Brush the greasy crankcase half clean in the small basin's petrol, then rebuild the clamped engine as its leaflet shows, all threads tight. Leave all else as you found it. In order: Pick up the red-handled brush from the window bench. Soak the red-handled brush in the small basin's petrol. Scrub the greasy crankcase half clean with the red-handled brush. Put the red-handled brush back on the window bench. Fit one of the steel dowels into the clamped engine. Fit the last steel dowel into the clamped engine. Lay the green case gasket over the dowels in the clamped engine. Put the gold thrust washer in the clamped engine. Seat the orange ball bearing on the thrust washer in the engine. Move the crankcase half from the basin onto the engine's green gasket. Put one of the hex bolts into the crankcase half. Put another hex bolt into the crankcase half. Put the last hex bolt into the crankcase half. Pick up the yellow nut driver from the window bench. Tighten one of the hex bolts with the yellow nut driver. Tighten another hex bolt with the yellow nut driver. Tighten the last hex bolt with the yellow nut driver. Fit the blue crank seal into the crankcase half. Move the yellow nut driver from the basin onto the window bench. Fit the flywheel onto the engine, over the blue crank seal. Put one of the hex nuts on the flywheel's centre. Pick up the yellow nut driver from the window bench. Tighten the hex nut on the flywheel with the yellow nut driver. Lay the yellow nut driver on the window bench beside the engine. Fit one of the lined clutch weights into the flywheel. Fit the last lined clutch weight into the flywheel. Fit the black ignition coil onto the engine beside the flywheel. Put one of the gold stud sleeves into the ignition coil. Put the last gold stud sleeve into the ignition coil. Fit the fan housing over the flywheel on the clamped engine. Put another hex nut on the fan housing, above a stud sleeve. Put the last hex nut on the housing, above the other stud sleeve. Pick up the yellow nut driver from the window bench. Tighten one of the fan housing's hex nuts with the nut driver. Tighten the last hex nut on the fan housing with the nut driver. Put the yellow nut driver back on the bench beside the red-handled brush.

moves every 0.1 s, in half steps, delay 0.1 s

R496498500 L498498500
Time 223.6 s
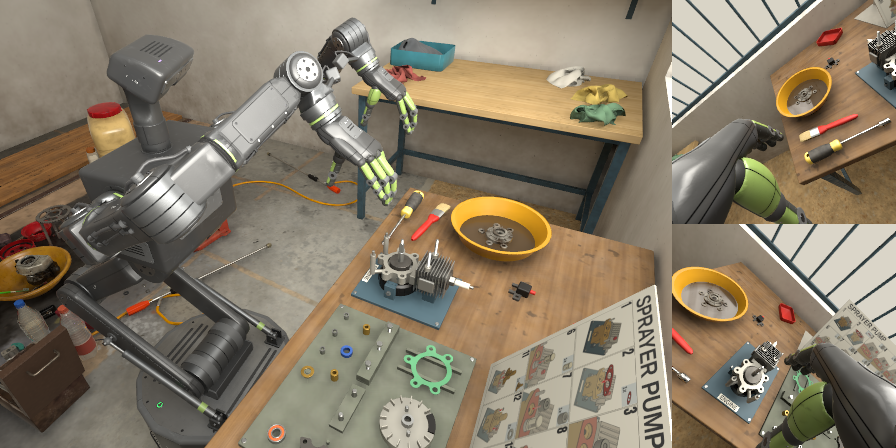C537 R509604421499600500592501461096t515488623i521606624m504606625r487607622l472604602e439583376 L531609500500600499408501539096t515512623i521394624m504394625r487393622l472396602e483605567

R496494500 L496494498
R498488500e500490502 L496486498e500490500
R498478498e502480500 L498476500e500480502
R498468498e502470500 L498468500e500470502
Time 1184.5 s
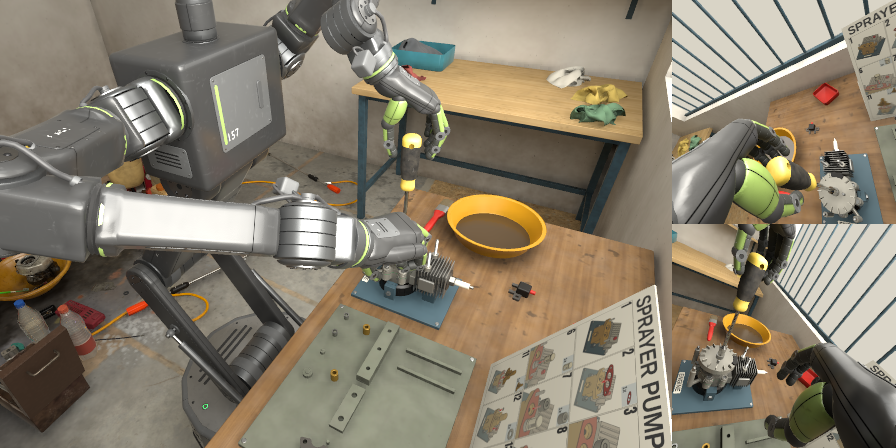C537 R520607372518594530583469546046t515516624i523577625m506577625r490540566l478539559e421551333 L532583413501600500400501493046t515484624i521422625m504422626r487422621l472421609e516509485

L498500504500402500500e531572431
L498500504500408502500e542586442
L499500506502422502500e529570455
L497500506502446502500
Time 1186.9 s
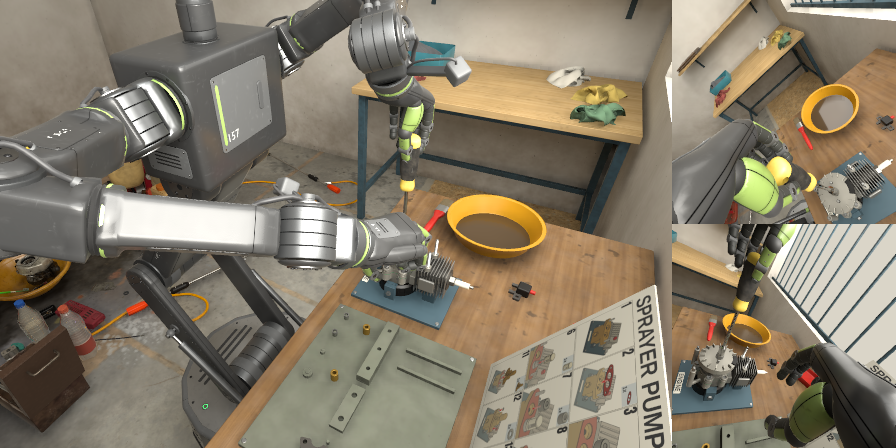C537 R520607372518594530583469546046t515516624i523577625m506577625r490540566l478539559e421551333 L531583414501600501442501419022t516473624i521435625m504436625r487441621l472439609e522526468

L498500504500598500500t502469488i499520493m501513495e508462559
L495500506500602500500t503465485i499522491m501514494
L497500506500600502500t503462483i499524491m501515494
L500500504500600502500
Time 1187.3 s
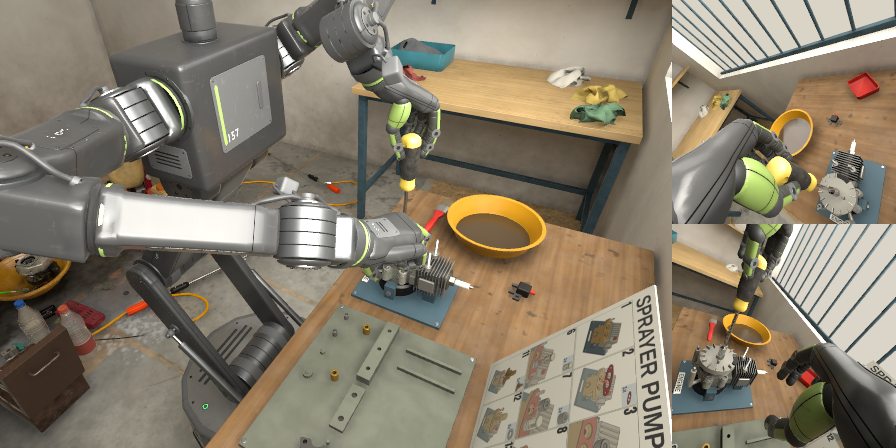C537 R520607372518594530583469546046t515516624i523577625m506577625r490540566l478539559e421551333 L531583414502600500403502476022t516472624i522435625m504436626r487442621l472441609e526521481

L498500504500602500500
L497500506500602500500
L497502506500600500500
L497502506500600500500e534556578
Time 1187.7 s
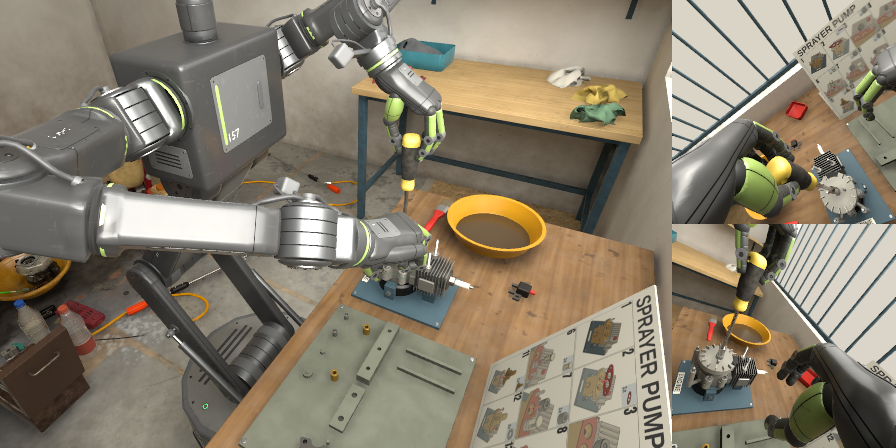C537 R521607372518594530583469546046t515516624i523577625m506577625r490540566l478539559e421551333 L531583414502600500414502551022t515472624i524436625m505436626r487442621l472441609e535527500

L499500506500600502500
L499500506500594502500t505462482m500516493
L502500504500590502500
L502500502500590502500e526586499
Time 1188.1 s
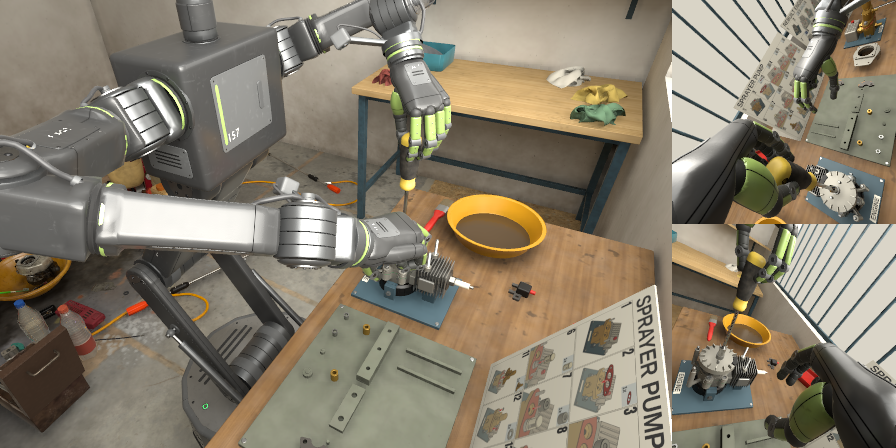C537 R520607372518594530583469546046t515516624i523577625m506577625r490540566l478539559e421551333 L531583415502600499472502596022t515472624i524436625m504436626r487442621l472441609e541540513

L502500504500592500500e525594474
L502500504500596500500
L500500504502600500500t506463483i496524490
L500498502502602500500
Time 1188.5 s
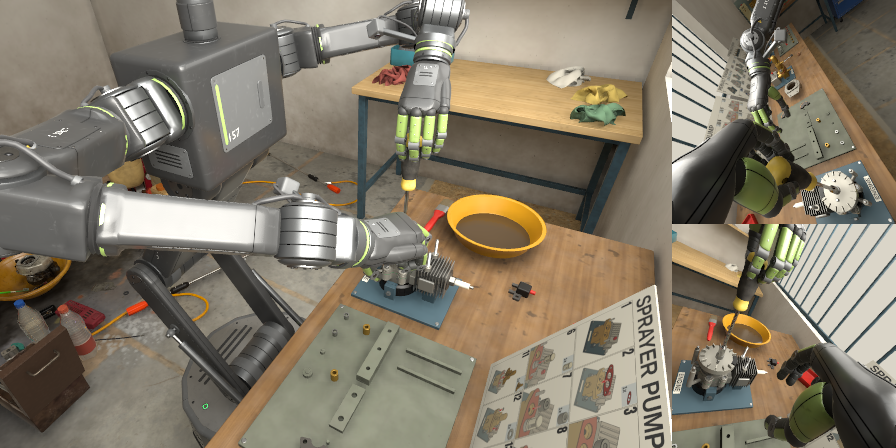C537 R521607372518594530583469546046t515516624i523577625m506577625r490540566l478539559e421551333 L531583415501600498541501591021t515472624i524435625m504436626r487442621l472441609e546556509

L500498502500602500500e491506413
L500498502500602498500
L500498502500602498500e474480403
L498498502502590498500t501462482e468464416
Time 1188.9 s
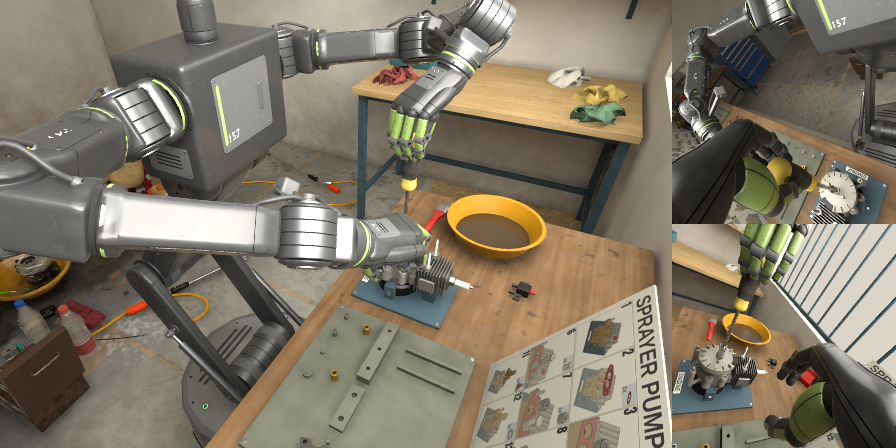C537 R521607372518594530583469546046t515516624i523577625m506577625r490540566l478539559e421552333 L532583415500600498593501537021t519472624i521435625m503437625r487442621l472441609e544559491

L500498504502570498500e470460437
L500498504500542498500
Lt500464484i499524491m501513494
Lt499471489i499520493m501511495
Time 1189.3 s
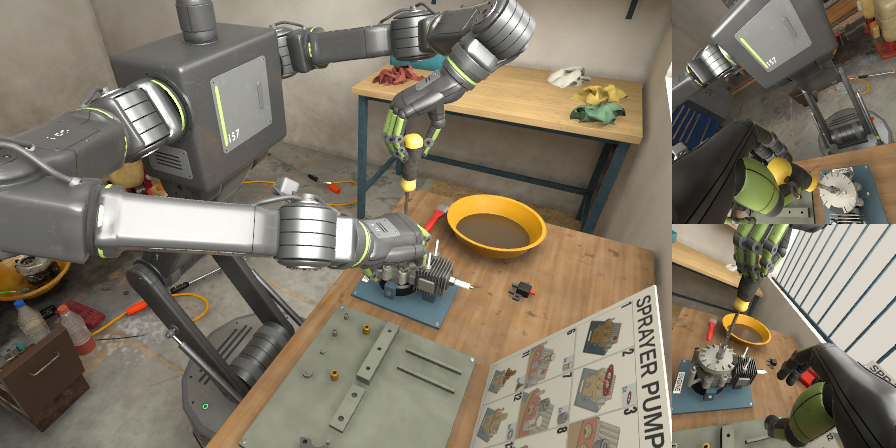C537 R520607372518594530583469546046t515516624i523577625m506577625r490540566l478539559e421551333 L531583415499600498599501485021t518472624i521435625m503437625r487442621l472441609e539553478

Lt498474491i499518494
Lt498478493i500516495m501509496
Lt499490497i500507498m501504498
Lt501500500i500499500m500499500r500499500l500499500
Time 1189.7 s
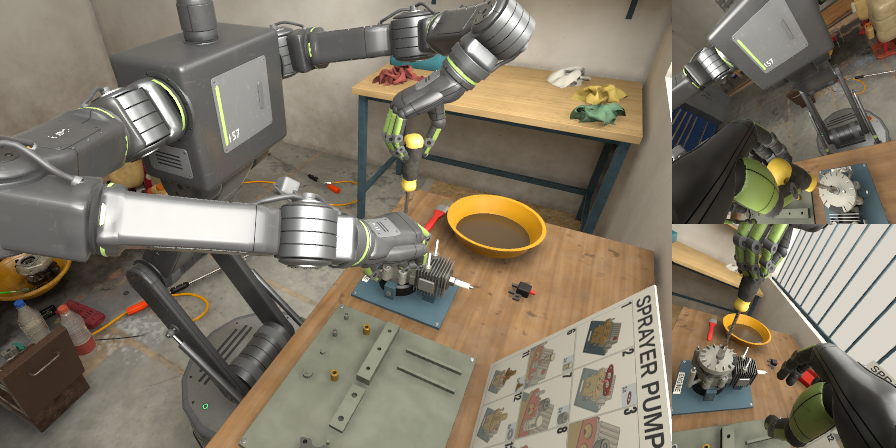C537 R521607372518594530583469546046t515516624i523577625m506577625r490540566l478539559e421551333 L532583415500600498599500484022t517473624i520435626m503437625r487442621l472441609e539553477

Lt501502500i499497500m500497500r500497500l500497500
Lt501503500i499495500m500496500r500495500l500495500
Lt499511500i500487500m500488500r500487500l499486501
Lt498510500m501488500r500488500
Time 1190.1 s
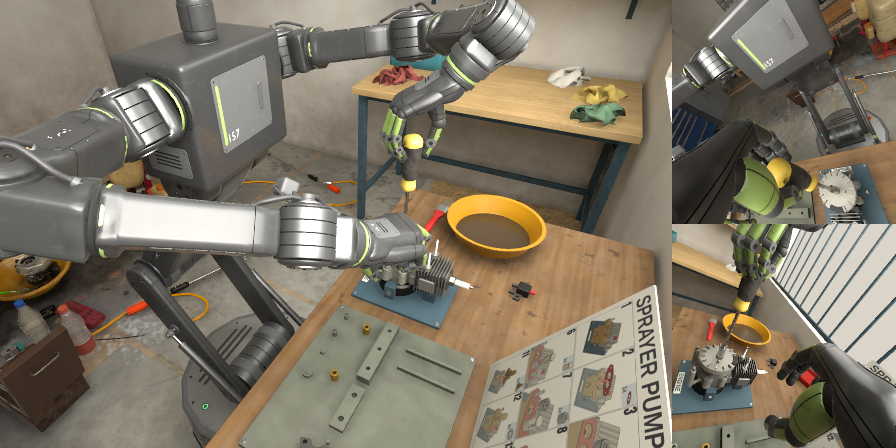C537 R520607372518594530583469546046t515516624i523577625m506577625r490540566l478539559e421552333 L532583415500600499599500484028t518476624i520431626m503434626r487439621l472438609e539553477

Lt498506500i501495500r500488500l500488500
Lt499501500m501498500r500492500l501492499
Li500502500l501495499
Lt499499500
